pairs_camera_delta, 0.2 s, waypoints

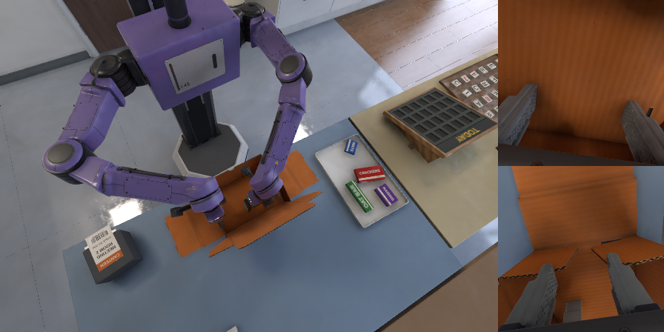R -116 145 736, -4 38 93, -51 -80 31, 56. L 41 127 836, -3 38 92, 87 -45 22, 94. Base. Camera 835, 4 -38 -93

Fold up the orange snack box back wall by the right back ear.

R: position x=+7 y=+7 z=+16 grip=-12 | L: position x=-1 y=+5 z=+11 rotation rx=+0.4 ry=-0.4 rz=+0.0 grip=+1 | base forward=+0 left=+0 turn_left=+0.0
